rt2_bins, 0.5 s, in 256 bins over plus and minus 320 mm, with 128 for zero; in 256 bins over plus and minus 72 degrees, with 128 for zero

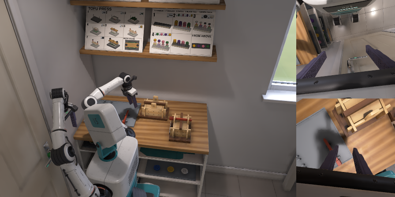R 99 -562 161, -13 -19 -97, -83 56 1, 46. L 304 -29 315, 0 0 -100, 0 100 0, 128. Base. Camera -367 827 1242, 20 -79 -58, -97 -24 -1

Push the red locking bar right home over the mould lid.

0 150 150 100 143 118 182 163 128 128 128 128 128 128 0 128 128 128
